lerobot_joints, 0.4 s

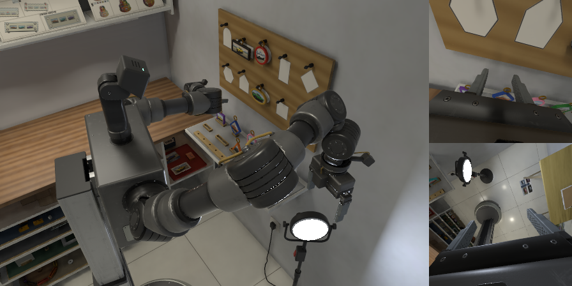R joints -32 147 42 90 -84 45 129, 502 -380 519, 0 0 -100, 0 -100 0, 110. L joints 82 2 107 92 43 -76 -147, 624 605 242, 92 19 -34, 21 -98 1, 52. Torso joints 886. Base. Camera 29 -828 1209, 27 72 -63, 93 -37 -3
{"right_j1.pos": -31.8, "right_j2.pos": 146.7, "right_j3.pos": 42.1, "right_j4.pos": 89.9, "right_j5.pos": -83.6, "right_j6.pos": 45.4, "right_j7.pos": 128.7, "right_grip.pos": 100, "left_j1.pos": 82.1, "left_j2.pos": 2.0, "left_j3.pos": 107.1, "left_j4.pos": 92.5, "left_j5.pos": 42.6, "left_j6.pos": -76.5, "left_j7.pos": -146.8, "left_grip.pos": 47, "t1.pos": 885.8, "forward.pos": 0.0, "left.pos": 0.0, "turn_left.pos": 0.0}

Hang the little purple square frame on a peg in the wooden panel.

{"right_j1.pos": -31.9, "right_j2.pos": 146.8, "right_j3.pos": 42.1, "right_j4.pos": 89.9, "right_j5.pos": -83.6, "right_j6.pos": 45.3, "right_j7.pos": 128.7, "right_grip.pos": 100, "left_j1.pos": 77.1, "left_j2.pos": 16.7, "left_j3.pos": 118.6, "left_j4.pos": 73.8, "left_j5.pos": 31.5, "left_j6.pos": -72.4, "left_j7.pos": -146.3, "left_grip.pos": 47, "t1.pos": 886.2, "forward.pos": 0.0, "left.pos": 0.0, "turn_left.pos": 0.0}
